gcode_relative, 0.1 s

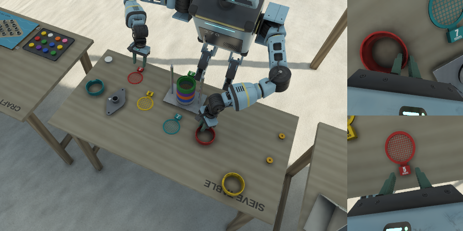R 388 -395 59, 26 -1 -97, 2 -100 1, 53. L 621 106 23, 19 -18 -97, -69 -72 0, 17. Base. Camera 1297 247 1241, -48 -22 -85, -42 91 1

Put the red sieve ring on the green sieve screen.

T2 G91 G1 X0.0 Y0.0 Z0.0 A0.0 B0.0 C0.0 S0.0
